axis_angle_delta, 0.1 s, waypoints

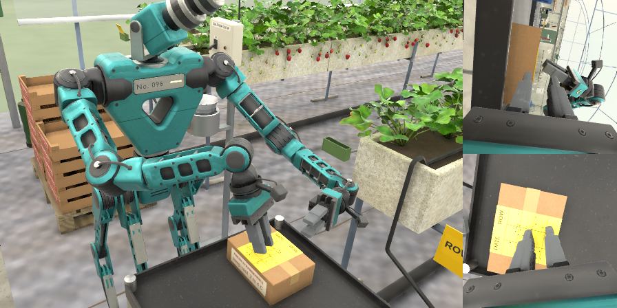R 601 -1 950, 34 14 -93, 38 -93 0, 20. L 582 162 920, 29 -96 0, 0 0 100, 27. Camera 1100 -454 1517, -72 51 -46, 56 83 5

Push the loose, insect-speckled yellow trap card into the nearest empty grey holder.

right position: 0.0 0.1 -0.9
left position: 0.0 -0.3 -0.2; rotation: 0.80 -0.02 0.59 0.4
